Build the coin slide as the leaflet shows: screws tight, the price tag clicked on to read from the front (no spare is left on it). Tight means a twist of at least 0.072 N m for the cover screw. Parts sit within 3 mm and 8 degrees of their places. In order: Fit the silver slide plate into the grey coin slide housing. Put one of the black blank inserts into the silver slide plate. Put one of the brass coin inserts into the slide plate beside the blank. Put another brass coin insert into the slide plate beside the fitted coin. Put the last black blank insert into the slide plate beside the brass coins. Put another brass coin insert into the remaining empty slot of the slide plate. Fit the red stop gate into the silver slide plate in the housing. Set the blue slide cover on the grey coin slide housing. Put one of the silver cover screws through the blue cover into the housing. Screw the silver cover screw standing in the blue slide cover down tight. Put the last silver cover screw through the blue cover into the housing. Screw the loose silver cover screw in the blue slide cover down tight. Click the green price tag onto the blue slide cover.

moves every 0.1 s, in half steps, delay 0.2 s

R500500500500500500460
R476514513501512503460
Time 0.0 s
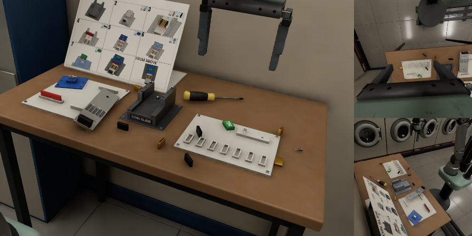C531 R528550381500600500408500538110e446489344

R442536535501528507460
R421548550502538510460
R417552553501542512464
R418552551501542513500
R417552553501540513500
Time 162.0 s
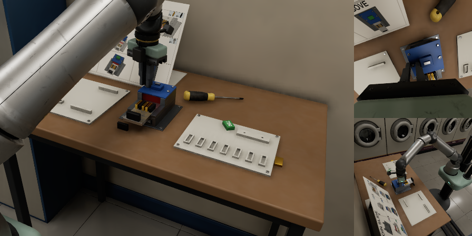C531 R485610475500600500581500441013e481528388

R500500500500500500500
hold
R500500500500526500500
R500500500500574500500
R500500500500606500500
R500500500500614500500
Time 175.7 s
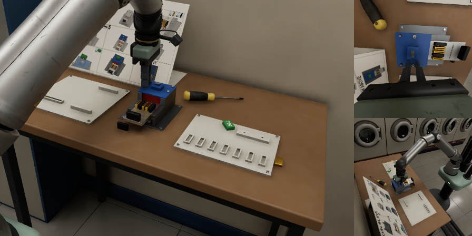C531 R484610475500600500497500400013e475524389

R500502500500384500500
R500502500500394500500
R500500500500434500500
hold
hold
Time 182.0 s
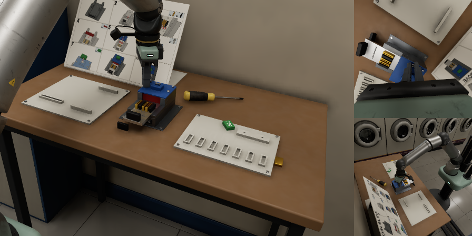C531 R484611475500600500478500597007e454517397

hold
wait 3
R500500500500498500500
R500500500500496500500
hold
hold
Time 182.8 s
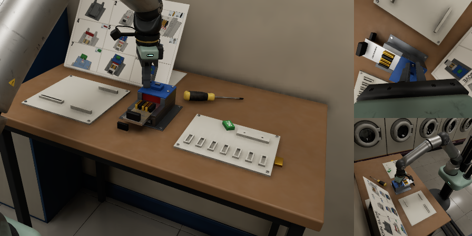C531 R484611475500600500476500597014e454517397

hold
hold
hold
R500500500500500500486
hold
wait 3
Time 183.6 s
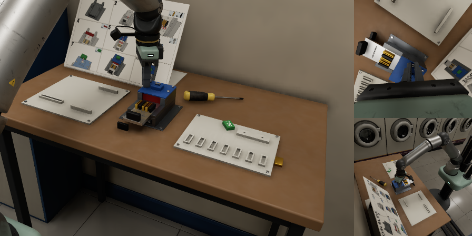C531 R484611475500600500476500597007e454517397

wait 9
R500500500500504500500
R500500500500512500500
R500500500500518500500
R500500500500518500500
R500500500500512500500
R500500500500508500500
R500500500500506500500
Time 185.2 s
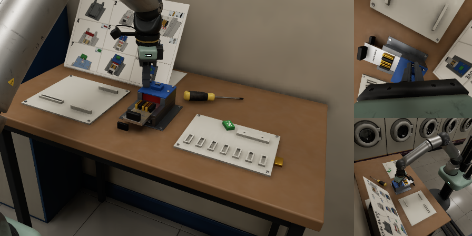C531 R484611475500600500488500599007e453517397

R500500500500498500500
hold
hold
hold
hold
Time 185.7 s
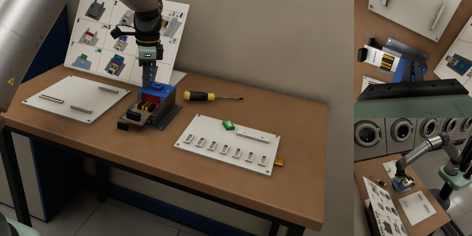C531 R484611475500600500489500599007e453517397

R500500500500500500510
R500500500500500500507
hold
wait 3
R500468500
R505442498500504500500
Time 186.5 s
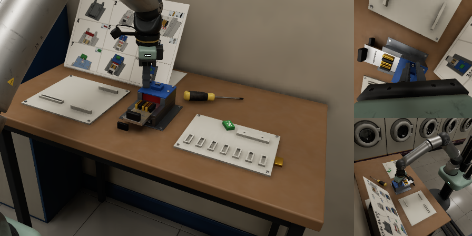C531 R484611475500600500489500599014e453517397

R531452485500526500500
R562478475500548500523
R580500468500558500500
R585514466500558500500
R586524464500554500500
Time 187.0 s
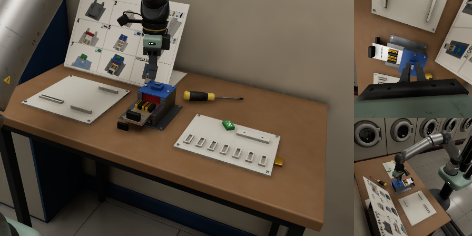C531 R491601472500600500508500600026e454515394

R586526464500552500500
R586526464500552500500
R586524464500552500500
R586524464500552500500
R585524466500552500500
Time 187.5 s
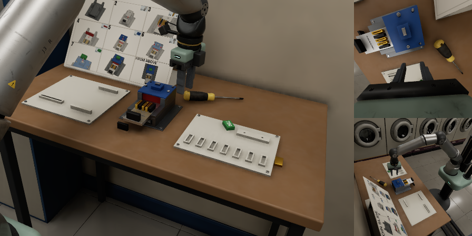C531 R515607462500600500558500581037e462520394

R584530465500558500500
R581532466501560498500
R567538473501548498500
R549540478500532500500
R527524488500514500500
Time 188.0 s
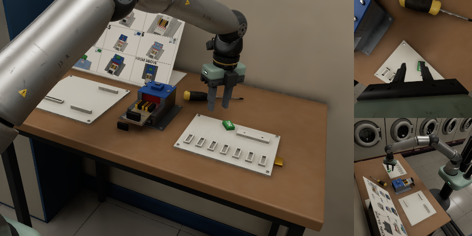C531 R539615452500600500592500539037e474530395

R508508497501504498500
hold
hold
R501510498
R500520500
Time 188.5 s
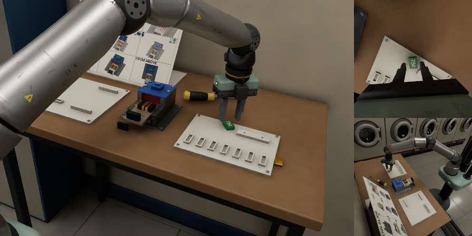C531 R546620449500600500597500525037e478534396

R502526501
R502524501500498500500
R500514500
hold
hold
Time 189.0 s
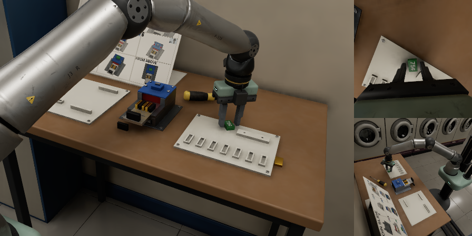C531 R546626449500600500597500526037e479537397

R500500500500500500463
hold
hold
hold
hold
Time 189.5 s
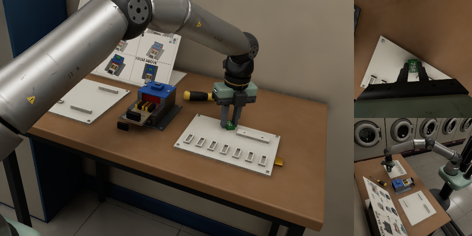C531 R546626449500600500597500526023e479537397

hold
R500470500
R497438501500498500500
R478424510500482500500
R456428520500466500500
R433444527498458499500
R419462534497456501500
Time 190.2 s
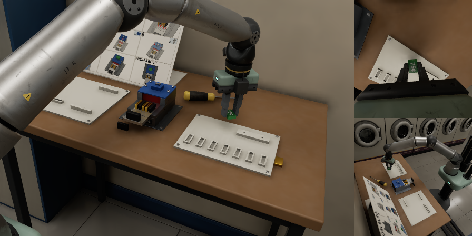C531 R544615450500600501595500532023e476532395

R412476539499458502500e461466498
R410482539500462500500e462468496
R408484538500462500500e459472499
R408486540499462502500
R410486539500460500500
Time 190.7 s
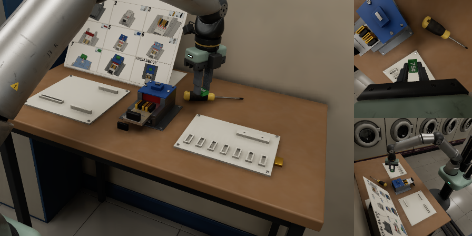C531 R519604460501600500573500569023e462519394

R413492538500456500500
R422508533499462502500
R439522528499472502500
R467516516500486500500
R489504504502496501500
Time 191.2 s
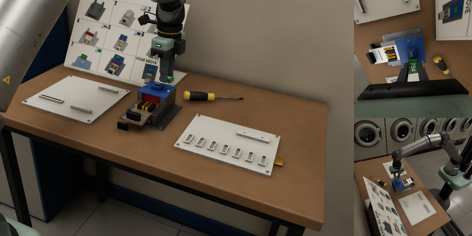C531 R496603471500600500542500591023e454517396

R500500500
R501500498500500500500
R500502500
R502504501
R502508501
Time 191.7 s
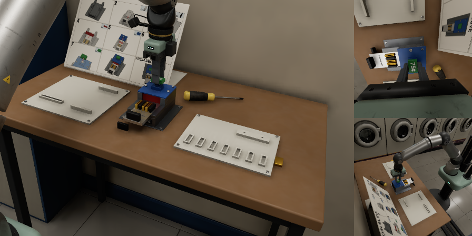C531 R493605472500600500538500592023e453516396

R500512500
R500512500
R500510500
hold
hold
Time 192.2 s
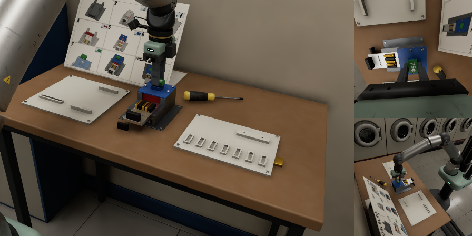C531 R493606472500600500538500592023e453517397

R501508498
R502506496
R503506499
R504506502
R501506503
R498502504
R497500501
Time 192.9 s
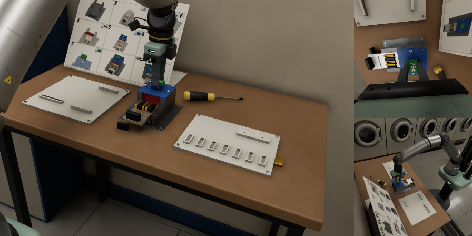C531 R493607472499600500538501592023e454517397

R498500499
hold
R502500501
hold
hold
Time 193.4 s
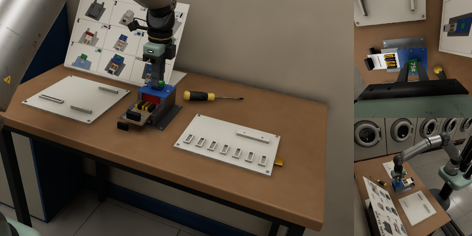C531 R493607472500600500538500592023e453517397

hold
R500502500
hold
hold
R500506500
R500508500
R500512500
R500514500
R500518500
R500520500
R500522500
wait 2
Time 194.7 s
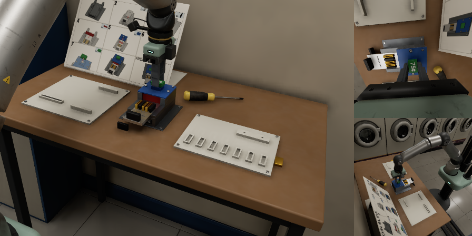C531 R493607472500600500538499592023e453517397

R500514500
R500508500
R500502500
R500496500
hold
R500494500
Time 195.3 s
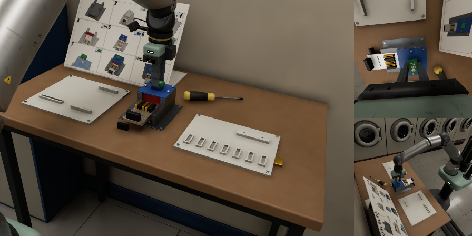C531 R493607472500600500538500592023e453517397

hold
hold
R500500500
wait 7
R500500500500500500510
hold
hold
hold
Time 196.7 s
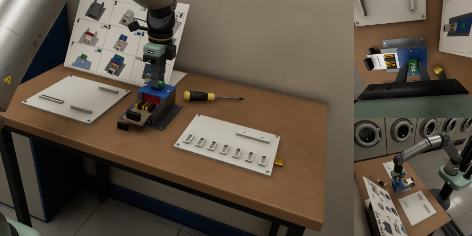C531 R493607472500600500538500592033e453517397

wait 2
R500466500
R498432499
R494410489
R489404475
R477410454
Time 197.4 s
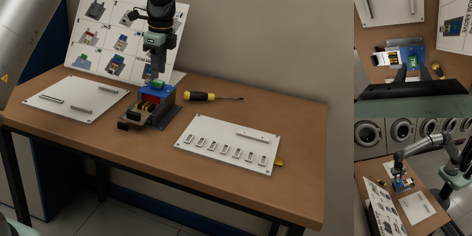C531 R493597471500600500538500592033e452515395

R470428440
R479460458
R493490486
hold
R500500500
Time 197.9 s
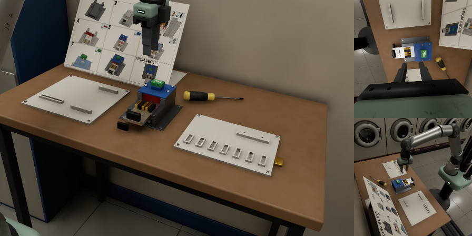C531 R488579461500600500538500592033e446503382

hold
hold
hold
hold
hold
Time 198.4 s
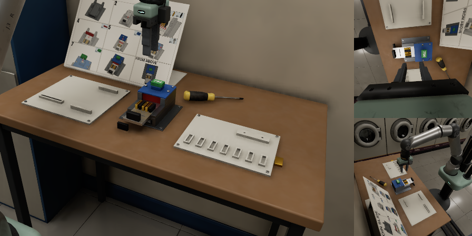C531 R488579461500600500538500592033e446503382

hold
hold
hold
hold
hold
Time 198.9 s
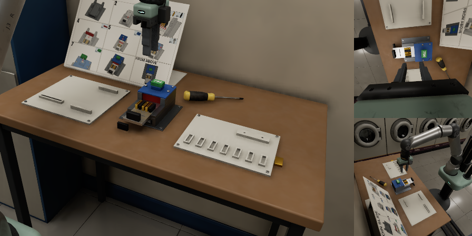C531 R488579461500600500538500592033e446503382

done
